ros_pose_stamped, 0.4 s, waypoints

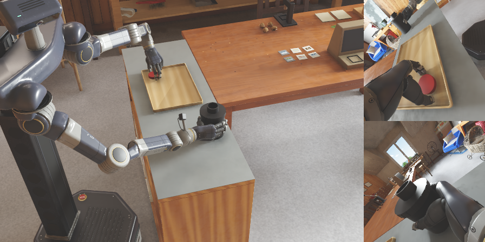R 631 211 75, 18 96 -21, 98 -18 0, 96, tips 15 -9 123, 21 107 123, 4 105 125, -12 105 122, -27 101 104. L 284 641 20, 0 0 -100, -61 79 0, 70, tips 15 -4 125, 23 -89 125, 6 -89 125, -10 -40 66, -21 -39 60. Base. Camera 726 -1185 1251, -13 76 -64, 99 13 -4
right_pose: {position: {x: 0.6309, y: 0.2115, z: 0.0754}, orientation: {x: -0.598, y: -0.497, z: -0.484, w: 0.401}}
right_gripper: {position: 0.0960}
right_thumb: {thumb_x: 0.0149, thumb_y: -0.0092, thumb_z: 0.1232}
right_index: {index_x: 0.0208, index_y: 0.1073, index_z: 0.1230}
right_middle: {middle_x: 0.0038, middle_y: 0.1053, middle_z: 0.1251}
right_ring: {ring_x: -0.0122, ring_y: 0.1048, ring_z: 0.1220}
right_little: {little_x: -0.0274, little_y: 0.1014, little_z: 0.1039}
left_pose: {position: {x: 0.2841, y: 0.6410, z: 0.0196}, orientation: {x: 0.324, y: -0.946, z: -0.001, w: 0.001}}
left_gripper: {position: 0.0699}
left_thumb: {thumb_x: 0.0149, thumb_y: -0.0039, thumb_z: 0.1245}
left_index: {index_x: 0.0233, index_y: -0.0887, index_z: 0.1250}
left_middle: {middle_x: 0.0063, middle_y: -0.0890, middle_z: 0.1253}
left_ring: {ring_x: -0.0100, ring_y: -0.0398, ring_z: 0.0660}
left_little: {little_x: -0.0212, little_y: -0.0387, little_z: 0.0599}
base: {forward: 0.0000, left: 0.0000, turn_left: 0.000}

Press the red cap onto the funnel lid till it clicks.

right_pose: {position: {x: 0.6310, y: 0.2114, z: 0.0755}, orientation: {x: -0.598, y: -0.497, z: -0.485, w: 0.401}}
right_gripper: {position: 0.0856}
right_thumb: {thumb_x: 0.0138, thumb_y: 0.0147, thumb_z: 0.1252}
right_index: {index_x: 0.0210, index_y: 0.0833, index_z: 0.1279}
right_middle: {middle_x: 0.0041, middle_y: 0.0934, middle_z: 0.1261}
right_ring: {ring_x: -0.0116, ring_y: 0.0982, ring_z: 0.1236}
right_little: {little_x: -0.0277, little_y: 0.1025, little_z: 0.1027}
left_pose: {position: {x: 0.2841, y: 0.6411, z: 0.0198}, orientation: {x: 0.324, y: -0.946, z: -0.001, w: 0.001}}
left_gripper: {position: 0.0510}
left_thumb: {thumb_x: 0.0148, thumb_y: -0.0088, thumb_z: 0.1246}
left_index: {index_x: 0.0234, index_y: -0.0806, index_z: 0.1251}
left_middle: {middle_x: 0.0063, middle_y: -0.0781, middle_z: 0.1254}
left_ring: {ring_x: -0.0100, ring_y: -0.0399, ring_z: 0.0660}
left_little: {little_x: -0.0209, little_y: -0.0386, little_z: 0.0599}
base: {forward: 0.0000, left: -0.0002, turn_left: 0.000}
